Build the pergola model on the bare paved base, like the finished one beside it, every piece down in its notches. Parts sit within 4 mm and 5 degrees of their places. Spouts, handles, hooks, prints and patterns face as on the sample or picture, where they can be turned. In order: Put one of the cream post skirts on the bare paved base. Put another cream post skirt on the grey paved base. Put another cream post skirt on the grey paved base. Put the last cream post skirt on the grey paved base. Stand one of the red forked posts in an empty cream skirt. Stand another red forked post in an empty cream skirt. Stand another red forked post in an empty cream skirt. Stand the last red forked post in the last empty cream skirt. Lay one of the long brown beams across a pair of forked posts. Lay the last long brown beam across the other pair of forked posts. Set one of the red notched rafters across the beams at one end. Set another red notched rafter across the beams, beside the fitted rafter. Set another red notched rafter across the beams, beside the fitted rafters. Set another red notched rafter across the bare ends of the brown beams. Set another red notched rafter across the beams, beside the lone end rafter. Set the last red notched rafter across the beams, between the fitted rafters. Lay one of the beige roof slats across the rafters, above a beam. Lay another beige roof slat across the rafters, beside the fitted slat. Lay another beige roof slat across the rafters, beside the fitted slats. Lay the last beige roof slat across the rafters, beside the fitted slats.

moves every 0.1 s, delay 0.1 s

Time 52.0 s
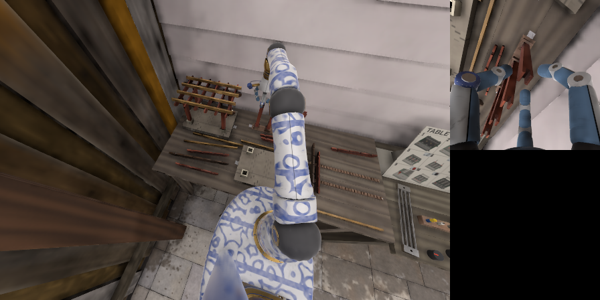C561 R548652406500600498528502596040t500472646i524514646m476514646e540580327

R500516500t500499501i502501501m498501501
R500509500
hold
hold
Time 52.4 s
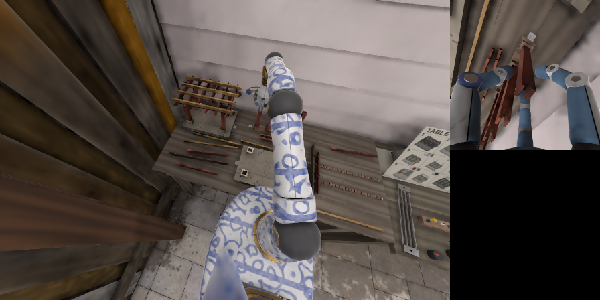C561 R548659406500600498528502596037t500473646i523513646m478513646e540582327

hold
hold
Rt500511500i492495500m508495500
Rt500512500
Ri492496500m508496500
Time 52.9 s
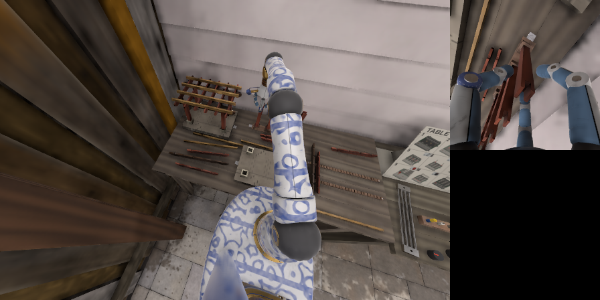C561 R548659406500600498528502596036t500475647i523513647m477513646e540582327

Ri496498500m504498500
Ri496498500m504498500
Rt500501500i494498499m506498499
Rt500502499i492497498m508497498
Rt500503499i491497497m509497497
Ri490497496m510497496
Rt500504498i490498494m511497494
hold
